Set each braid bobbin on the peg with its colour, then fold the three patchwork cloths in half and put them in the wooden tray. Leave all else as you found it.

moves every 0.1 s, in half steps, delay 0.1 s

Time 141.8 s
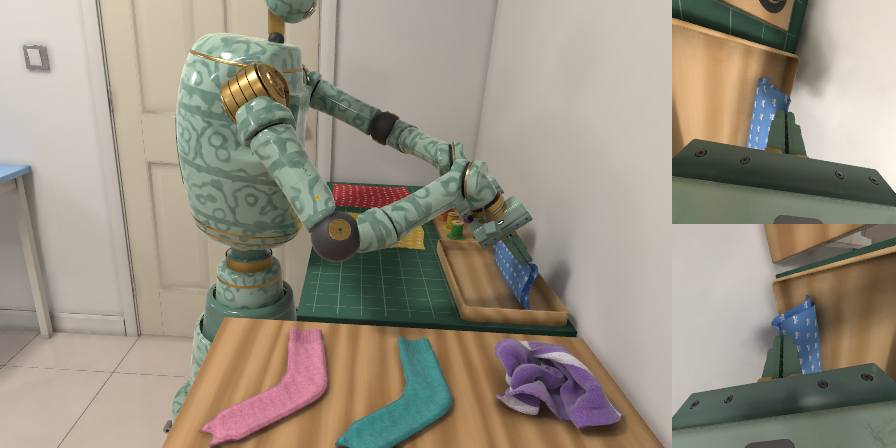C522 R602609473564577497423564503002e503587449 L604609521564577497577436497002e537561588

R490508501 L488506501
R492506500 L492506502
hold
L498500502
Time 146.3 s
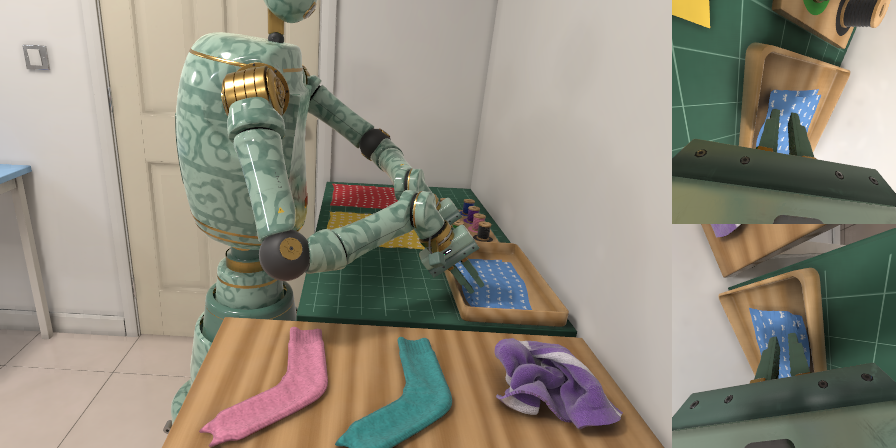C522 R579625474564576497424565504014e480594442 L583625522565576497576435497014e532574594

R486482501 L486484501
R484478501 L482478501
R480472501 L480472501
R476466501 L478466501
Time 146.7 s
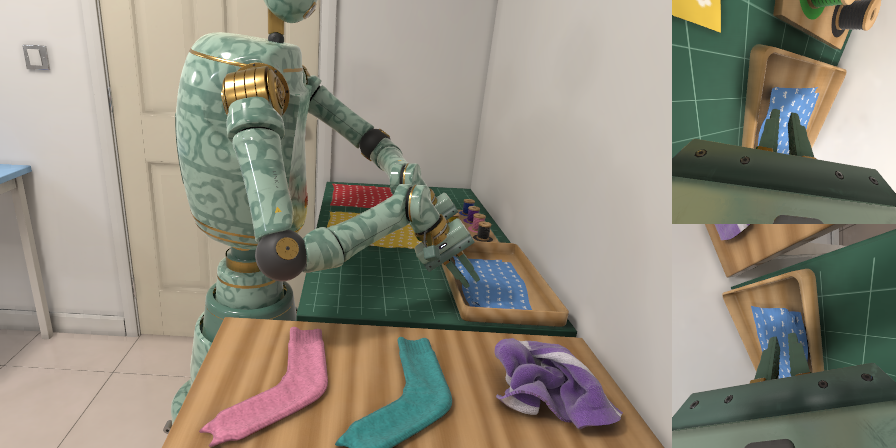C522 R576621474564576497424565504014e479593441 L580621522565576497576435497014e532575596

R474462501 L476460501
R476460503 L474460501
R478458503 L476460503
R482466501e498500498 L482466501
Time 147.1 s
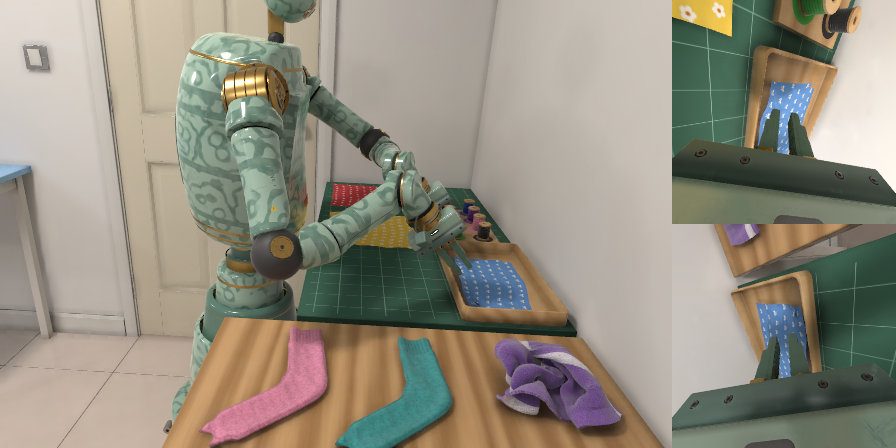C522 R571614475564576497424565504014e477592438 L575614522565576497576435496014e532575597

R486476501 L488474501
R492486502 L494486500
hold
hold
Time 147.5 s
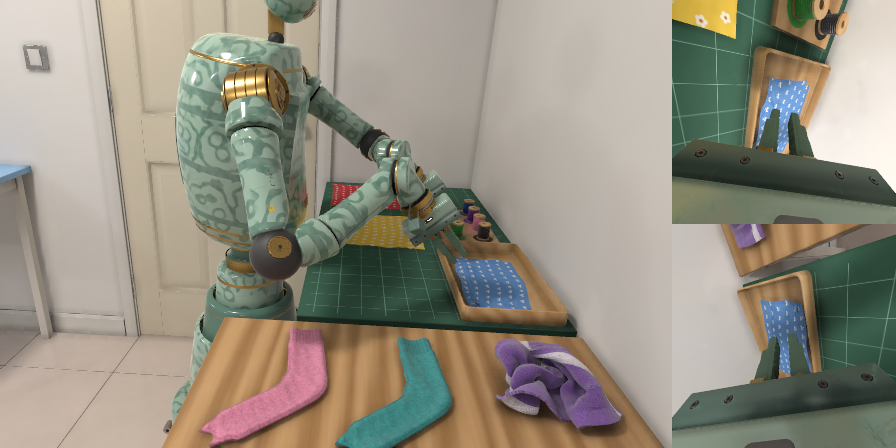C522 R568608475564576497424565504014e477592438 L572608523565576497576435497014e532575597

R500500500
R500500502 L498500502
R496500510500500502500 L493500512500502504500
R489500521500500506500 L489500523502502506500
R480502539501502510500 L480502539501500510500e502502536
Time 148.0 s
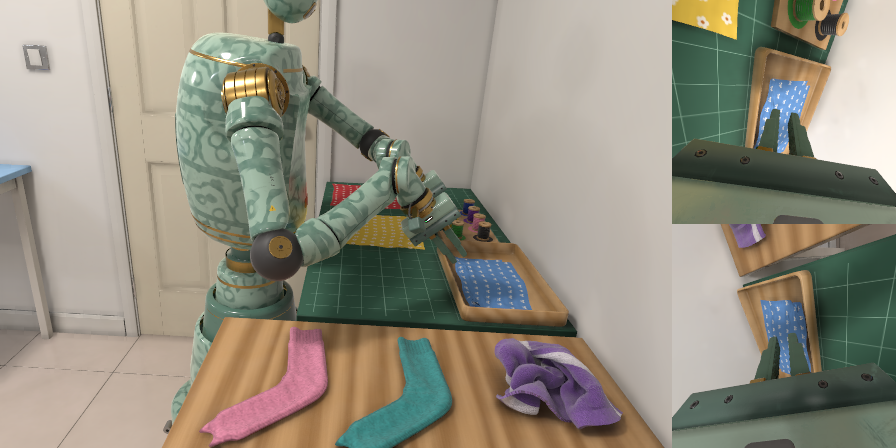C522 R568609476564577497423564504014e478592438 L572608523564577497577436496014e532575597

R473502555501502514536 L473502553501500514536
R464504570501502518500 L466504570501500518500
R460504580501502522500 L460506582501500522500
R458504584501500524500 L458504586503502524500
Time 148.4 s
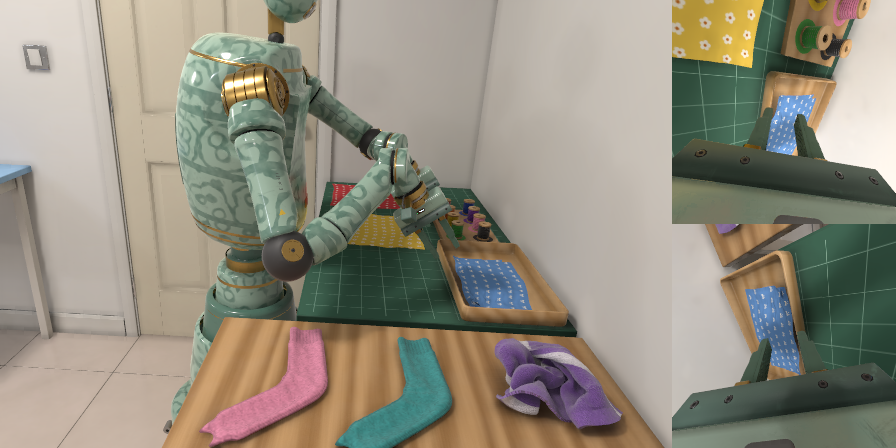C522 R562609486556583497418556505050e482596446 L566609534556583497582444495047e531577607

R458504586501500524500e527532597 L458504588503502524500
R456506586503502524500e519530605 L458504588503500524500
R456504588503502524500e534508572 L456504588503500524500
R460502588501500522500e578462498 L456504586503502524500
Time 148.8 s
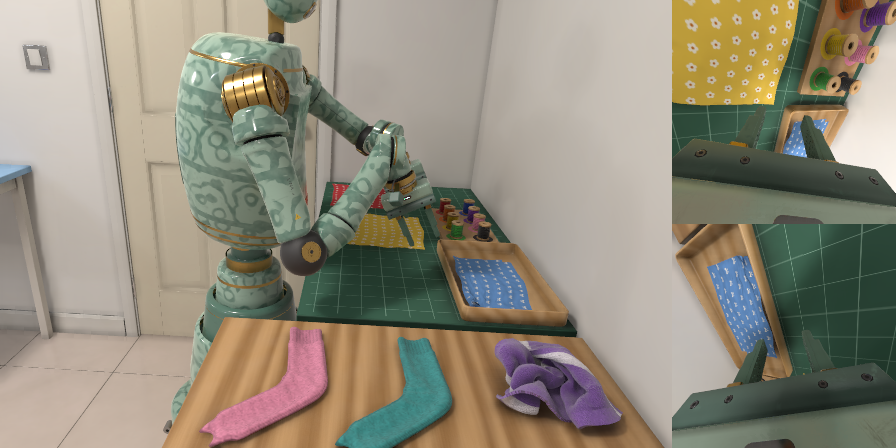C522 R553610504541591498409541506050e488602465 L558610552542591497591458494050e529577624

R460502586501500522500e612426458 L456504586503502524500
R456506578501502524500e616412466 L456504586503500524500
R454508576501502526500e600420497 L458504584503500524500
R456510578503502526500e581434524 L458508584503500524500
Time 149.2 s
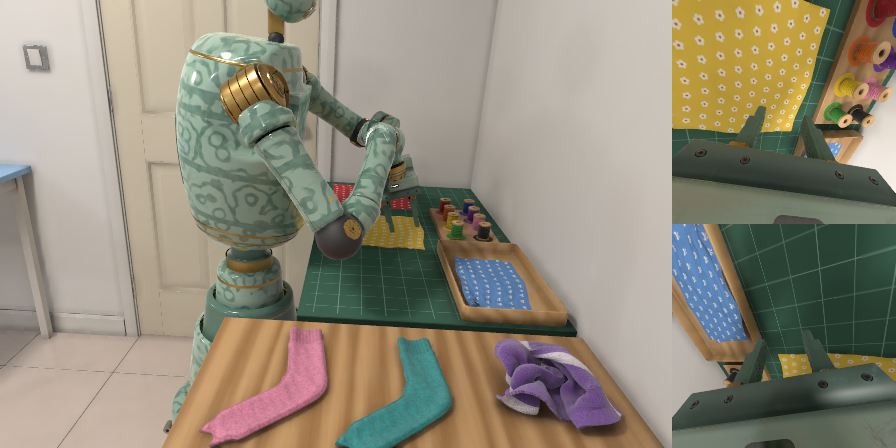C522 R545611523527596498404527507050e507591463 L549611570526596498596474492050e523574641

R460514580503502524500e562448539 L460516584503502524500
R464524580503502522500e544464550 L464526582501502522500
R466532578503502518500e519492559 L468532581501502518500
R470534571503502516500 L472532571503502516500
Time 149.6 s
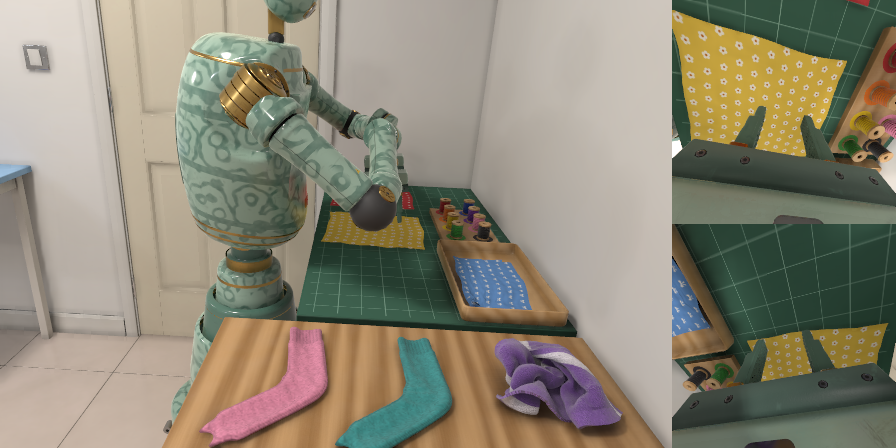C522 R536614539511599498401511508050e521579471 L541614587510599499599490491050e513570656

R477530559503502514500 L477528559503502512500
R484522541503502510500 L484522541501500510500
R489514527 L489514527
R493506514502500502500 L495506514
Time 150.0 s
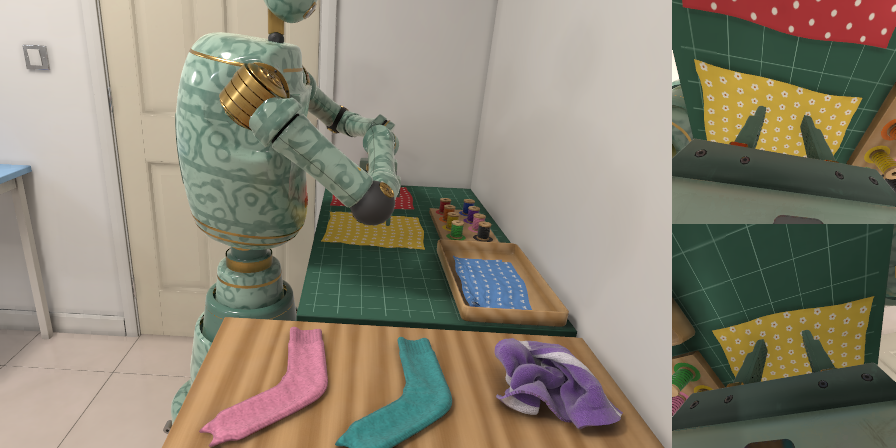C522 R531620552501600499400501510050e521582482 L536620600501600500599499490050e504568665

R498502504
L500500500
L500500500500500502500
hold
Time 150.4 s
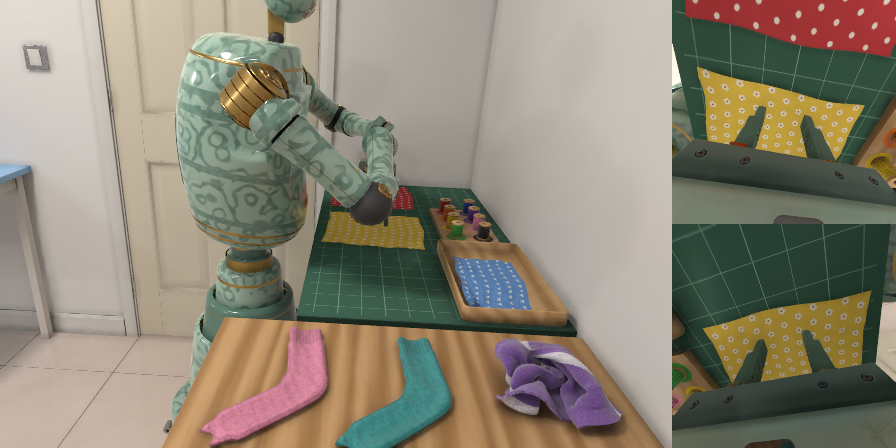C522 R531621554500600500400500510050e521583484 L535621602500600500599500490050e502567666

hold
hold
hold
R498522498500502500500 L498520498
R498546498e468536500 L500542496502502498500
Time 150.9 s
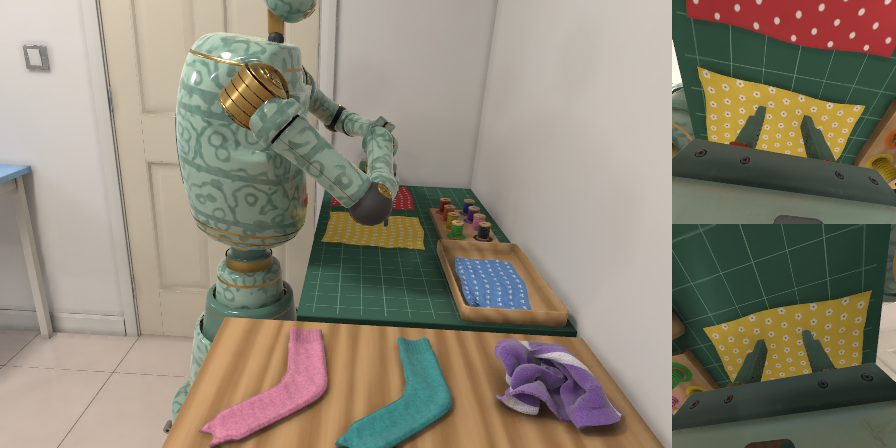C522 R531621554500600500400500510050e520583484 L535621602499600500599501490050e503567666

R498556498e460542502 L500554494
R498552498500502500500 L500550494
R498532498 L498532496
hold
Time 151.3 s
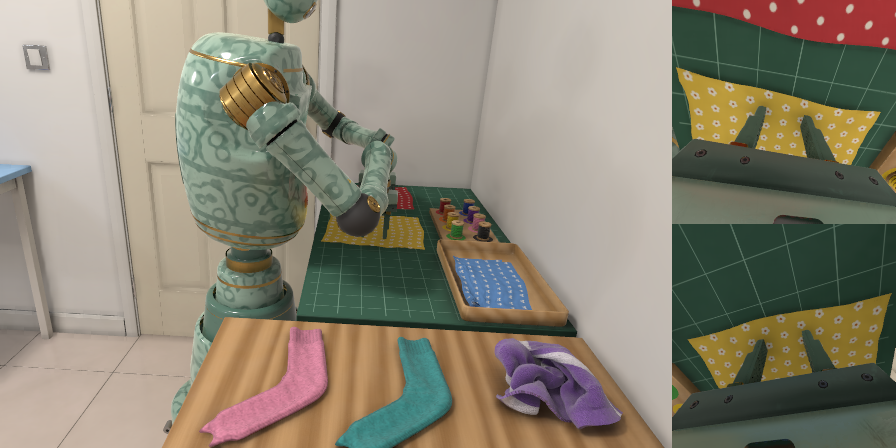C522 R530632553499600500401499511050e514590484 L536631601500600501599501489050e501573664

R500500500 L500500500
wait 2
R500502500 L500500500
R500504500 L500504500
R498506500 L498506500
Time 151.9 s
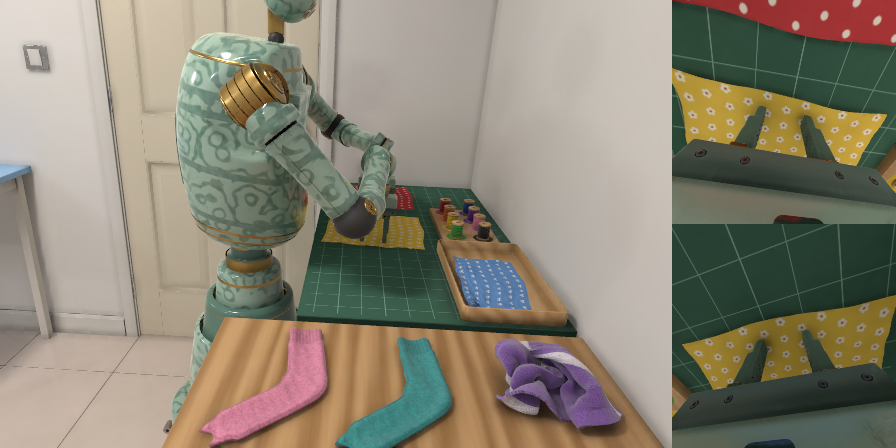C522 R530634553500600500401500511050e513590484 L536633601500600501599500489050e500573663

R498506500 L498506500
R500506500 L500506500
R500508500 L500506500
L500508500
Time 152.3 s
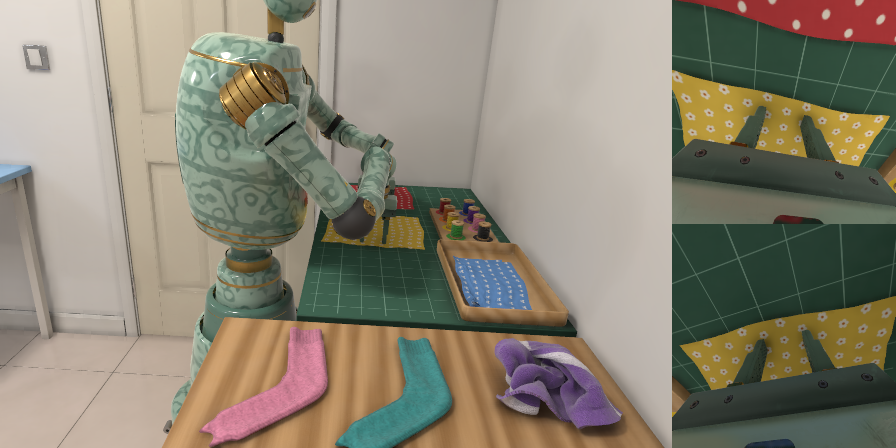C522 R530634553500600500401500511050e512591484 L536634601500600501599500489050e500574663

R498506500
L500506500
hold
hold
R500504500
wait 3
R498506500 L500504500
R498506500500500500495 L500504500500500500495
L500506500
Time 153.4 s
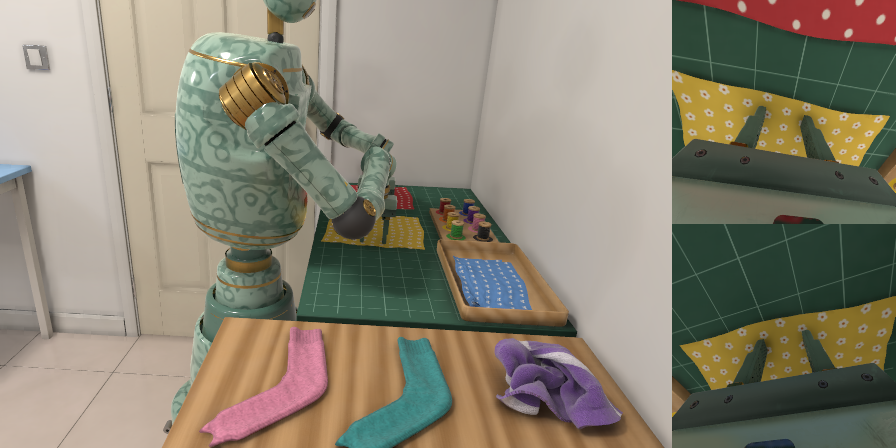C522 R530634553500600500401500511050e512591484 L536634601500600501599500489048e500574663

hold
R500504500
R500506500500500500494 L500506500500500500494
hold
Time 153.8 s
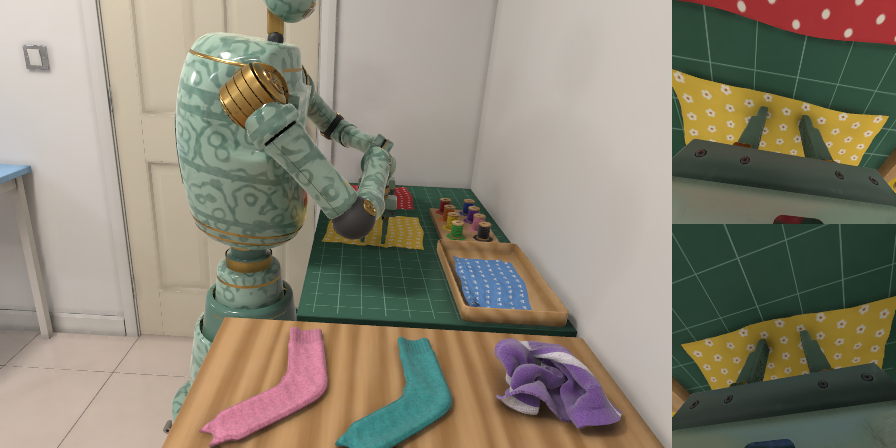C522 R530634553500600500401500511039e512591484 L536634601500600501599500489040e500574663

hold
hold
R500504498500500500495 L500506500500500500495
hold
R500506498
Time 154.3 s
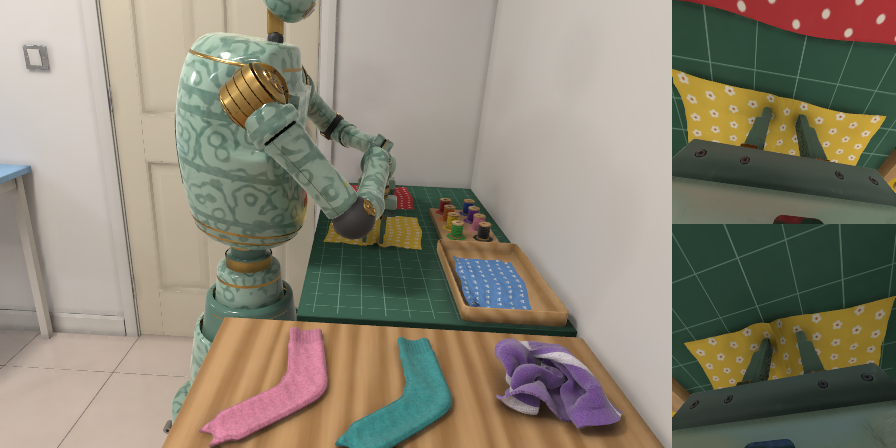C522 R530634553500600500401500511035e512591484 L536634600500600500599500489036e500574663

hold
R500506498500500500495 L500504500500500500494
L500506500
hold
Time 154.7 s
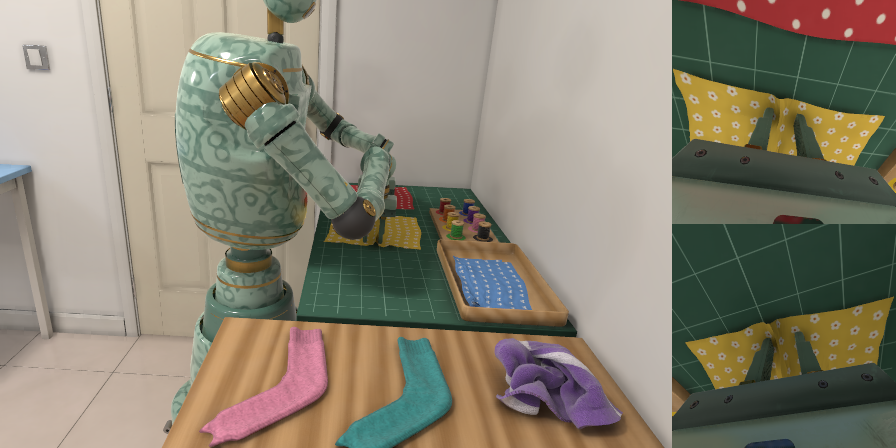C522 R530634553500600500401500511031e512591484 L536634600500600500599500489030e500574663

hold
R500506498500500500494 L500506500500500500495
hold
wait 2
R500506498500500502494 L500506500500500500494
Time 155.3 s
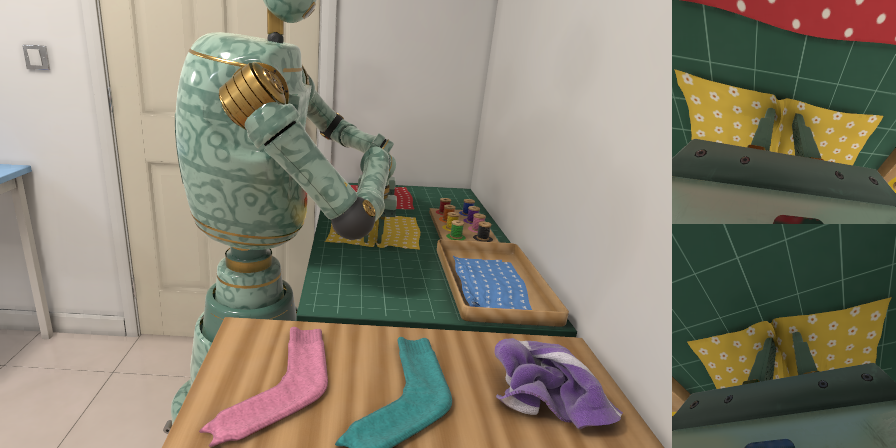C522 R530634553500600501401500511025e512591484 L536634600500600500599500489026e500574663

hold
hold
hold
R500506498498500500495 L500506500502500500494
hold
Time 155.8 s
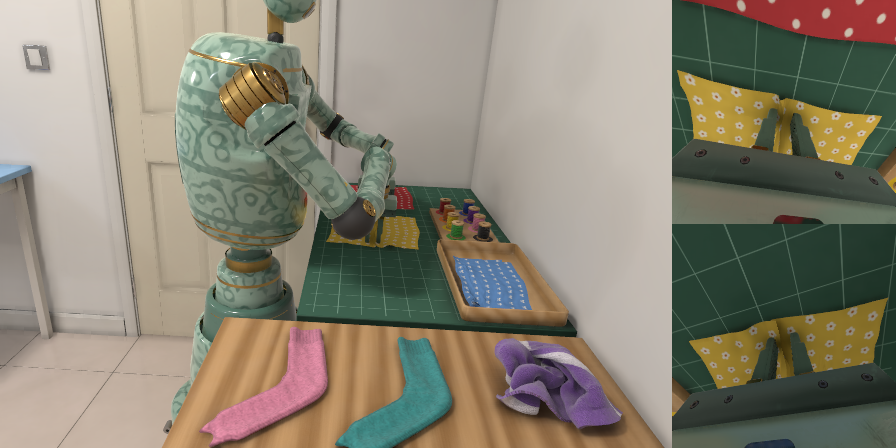C522 R530634553499600501401499511019e512591484 L536634600500600500599500489021e500574664

L500506500500500500500
R500508500
R500506500500502500495 L500506500500500500495
hold
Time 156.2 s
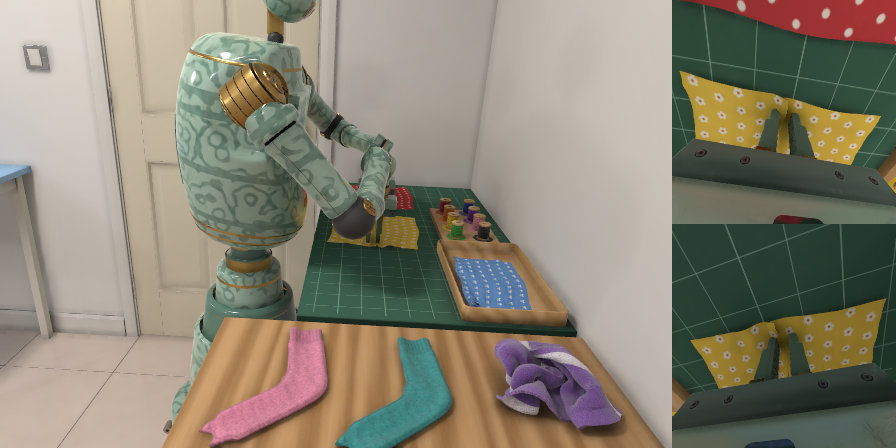C522 R530634553500600500401500511015e513591484 L536634600500600500599500489015e500574663

hold
hold
R500506498500500500497 L500506502500500500497
hold
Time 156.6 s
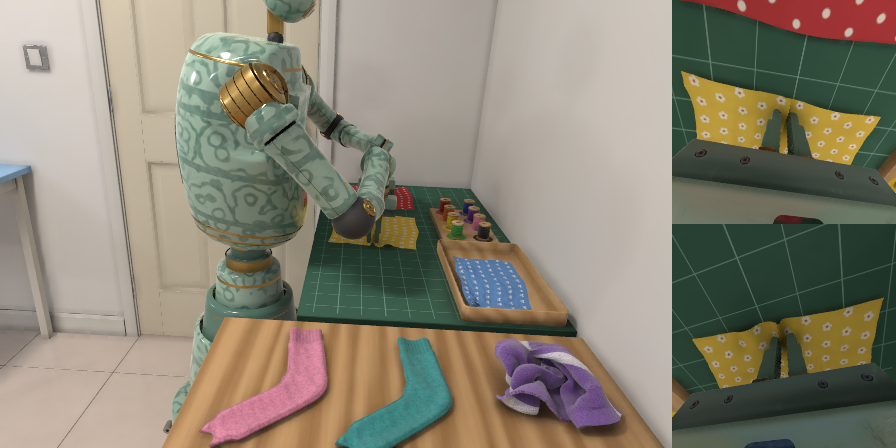C522 R530634554500600500401500511005e512591484 L535634600500600500599500489007e500574663

hold
hold
R502508498500500500495
hold
R500506498
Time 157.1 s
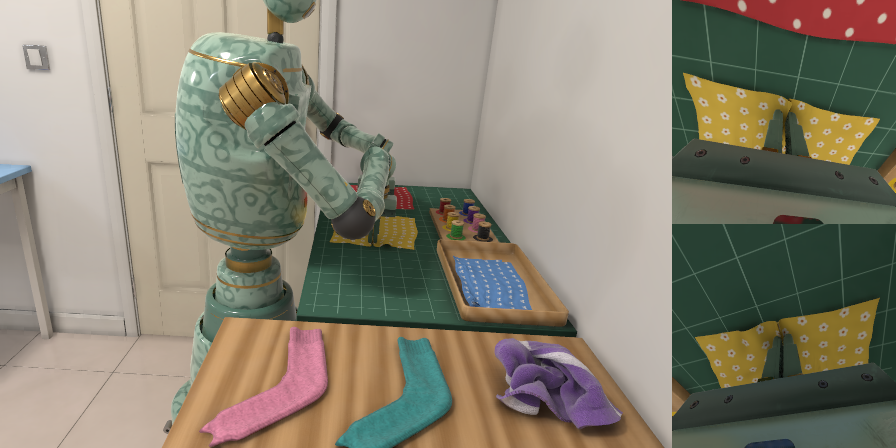C522 R530634554500600501401500511002e512591484 L535634600500600500599500489006e500574664

hold
hold
hold
hold
hold
hold
R502508498
hold
R502506498
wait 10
R500508498
hold
R502506498
hold
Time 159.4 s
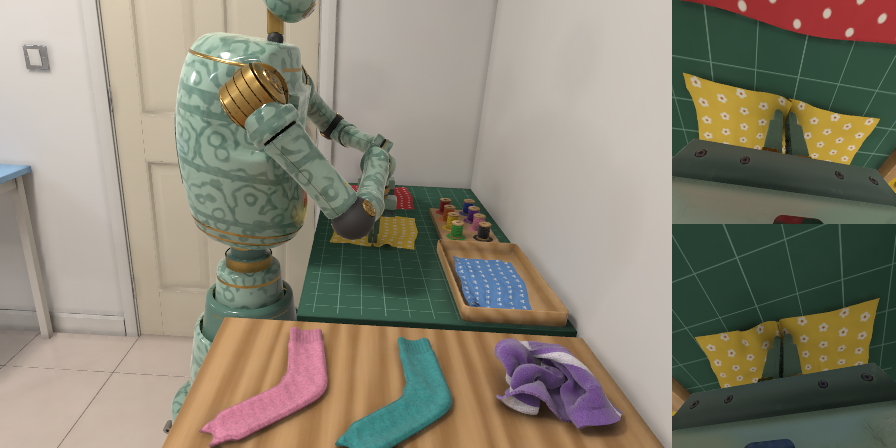C522 R530634553500600501401500511002e512591484 L535634600500600500599500489006e500574664

hold
hold
hold
hold
hold
hold
hold
R500508498
hold
R502506498
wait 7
R500508498
hold
R500506498
hold
hold
hold
hold
hold
R502508498
hold
hold
hold
hold
hold
L502500500500500500500
hold
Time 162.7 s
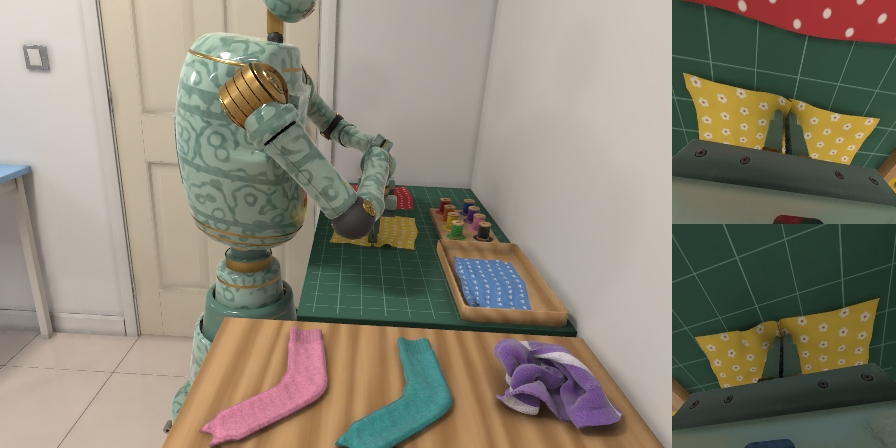C522 R530634553500600501401500511002e512591484 L535634600500600500599500489006e500574664

L502500500500500500495
hold
hold
L500500500500500500509
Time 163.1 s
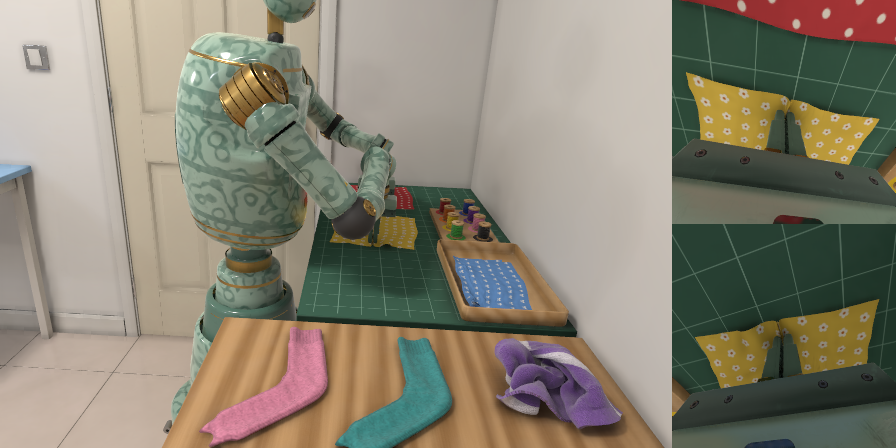C522 R530634554500600501401499511002e512591484 L536634600500600500599500489002e500574664

hold
hold
hold
L500500500500500500495
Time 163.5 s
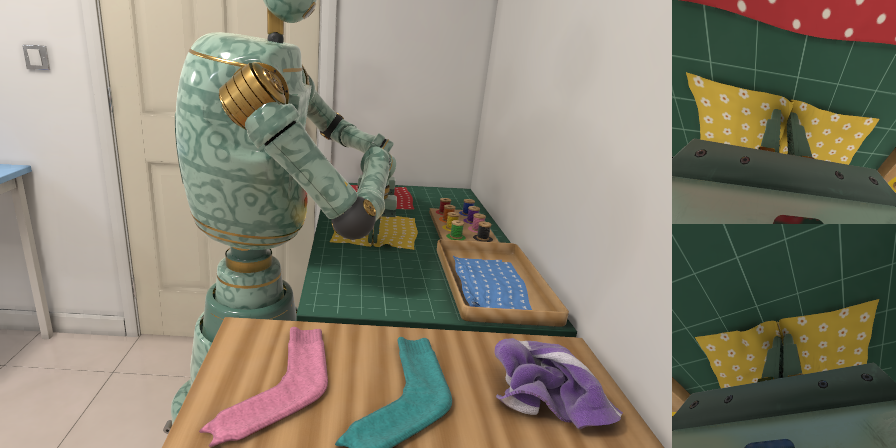C522 R530634554499600501401499511002e512591484 L535634600500600500599500489011e500574664

L500500500500500500495
L500500500500500500495
hold
hold
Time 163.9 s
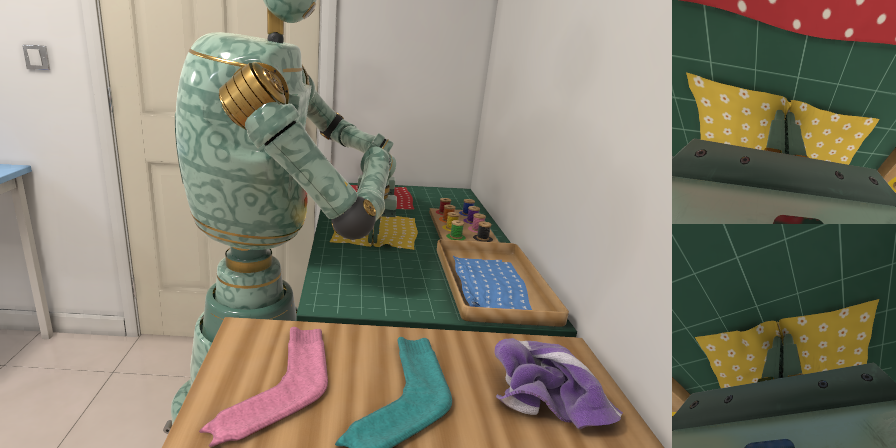C522 R530634554500600501401499511002e512591484 L535634601500600500599500489002e500574664

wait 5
L502502500
hold
hold
R500500498 L502498500
R500490498 L502492500
R500474498 L500478500
R500460500 L498462500502500500500
R498450500498500500500 L498450500
